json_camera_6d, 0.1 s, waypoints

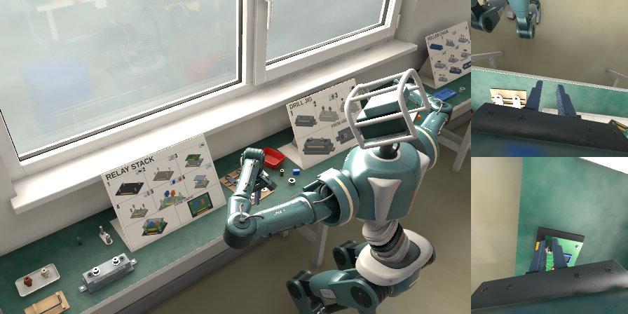R 772 -175 2157, -1 79 61, -89 -29 36, 13. L 62 167 1578, 0 80 61, -84 33 -43, 28. Base. Camera 1229, 0 -79 -61
{"right": {"position": [0.772, -0.175, 2.157], "rotation": [-0.464, 0.541, -0.702, -0.886, -0.291, 0.362], "gripper": 0.013}, "left": {"position": [0.062, 0.167, 1.578], "rotation": [0.542, 0.509, -0.668, -0.840, 0.329, -0.431], "gripper": 0.028}, "base": [0.000, 0.000, 0.000]}

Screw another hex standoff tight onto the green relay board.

{"right": {"position": [0.773, -0.174, 2.157], "rotation": [-0.495, 0.530, -0.688, -0.869, -0.310, 0.386], "gripper": 0.000}, "left": {"position": [0.063, 0.167, 1.578], "rotation": [0.530, 0.519, -0.671, -0.848, 0.322, -0.421], "gripper": 0.028}, "base": [0.000, 0.000, 0.000]}
